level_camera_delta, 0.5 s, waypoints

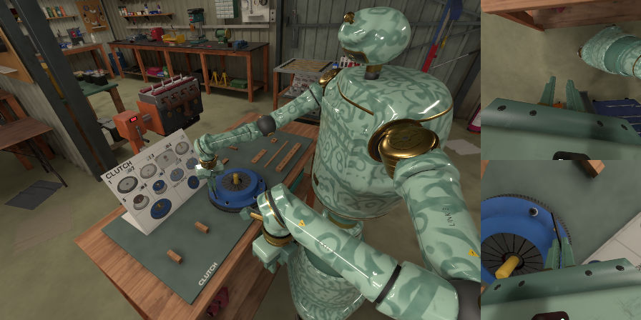R -167 658 700, -1 100 -10, -94 -4 -33, 5. L 51 542 293, 0 100 0, 78 0 62, 21. Base. Camera 750, -4 59 80, 100 7 0

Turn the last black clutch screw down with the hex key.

R510470519502485500495 L500500500 B500500500
